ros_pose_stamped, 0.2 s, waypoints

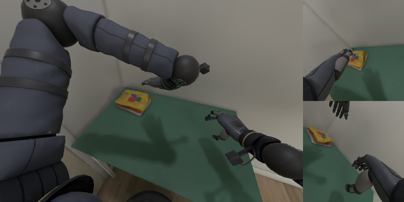R 461 -128 173, 37 21 -90, 77 46 43, 60, tips 15 9 124, 21 84 125, 4 84 125, -13 84 122, -27 87 109. L 479 113 262, 7 6 -100, -69 -71 -9, 30, tips 55 -104 75, 27 -144 96, 5 -153 102, -18 -145 97, -40 -123 85. Base. Head 20 43. Camera 128 28 572, 69 25 -68, 34 -94 0
right_pose: {position: {x: 0.4613, y: -0.1276, z: 0.1734}, orientation: {x: 0.481, y: 0.849, z: 0.190, w: 0.111}}
right_gripper: {position: 0.0604}
right_thumb: {thumb_x: 0.0149, thumb_y: 0.0090, thumb_z: 0.1243}
right_index: {index_x: 0.0209, index_y: 0.0845, index_z: 0.1254}
right_middle: {middle_x: 0.0040, middle_y: 0.0842, middle_z: 0.1254}
right_ring: {ring_x: -0.0125, ring_y: 0.0843, ring_z: 0.1219}
right_little: {little_x: -0.0273, little_y: 0.0870, little_z: 0.1095}
left_pose: {position: {x: 0.4789, y: 0.1129, z: 0.2625}, orientation: {x: -0.926, y: 0.376, z: -0.019, w: 0.040}}
left_gripper: {position: 0.0296}
left_thumb: {thumb_x: 0.0555, thumb_y: -0.1038, thumb_z: 0.0747}
left_index: {index_x: 0.0269, index_y: -0.1436, index_z: 0.0964}
left_middle: {middle_x: 0.0048, middle_y: -0.1533, middle_z: 0.1022}
left_ring: {ring_x: -0.0178, ring_y: -0.1452, ring_z: 0.0975}
left_little: {little_x: -0.0397, little_y: -0.1228, little_z: 0.0851}
base: {forward: 0.0000, left: 0.0000, turn_left: 0.000}
head: {pan: 0.352, tilt: 0.750}

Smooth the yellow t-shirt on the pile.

finished: true
